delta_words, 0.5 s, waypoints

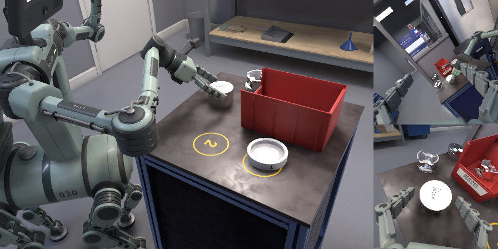R 63 512 889, 75 64 13, 17 0 -98, 104. L -181 217 1106, 69 7 -72, -69 39 -61, 116. Camera 561, -4 59 81, 100 7 0

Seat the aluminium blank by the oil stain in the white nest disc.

R right 8 down 13 away 1 tipaway 0 close 45 L right 0
